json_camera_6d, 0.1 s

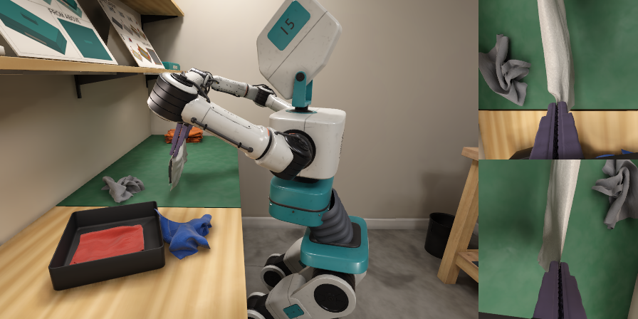R -240 -109 1174, -36 91 20, -93 -33 -16, 2. L -226 -26 918, -36 87 33, 93 33 16, 2. Base. Camera 443, 2 -95 -31
{"right": {"position": [-0.240, -0.109, 1.174], "rotation": [0.079, 0.241, -0.967, -0.931, -0.328, -0.157], "gripper": 0.002}, "left": {"position": [-0.226, -0.026, 0.918], "rotation": [-0.025, -0.368, 0.930, 0.931, 0.330, 0.156], "gripper": 0.002}, "base": [0.000, 0.000, 0.000]}

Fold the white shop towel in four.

{"right": {"position": [-0.240, -0.108, 1.174], "rotation": [0.079, 0.241, -0.967, -0.931, -0.329, -0.158], "gripper": 0.000}, "left": {"position": [-0.226, -0.026, 0.918], "rotation": [-0.025, -0.368, 0.930, 0.931, 0.331, 0.156], "gripper": 0.000}, "base": [0.000, 0.000, 0.000]}
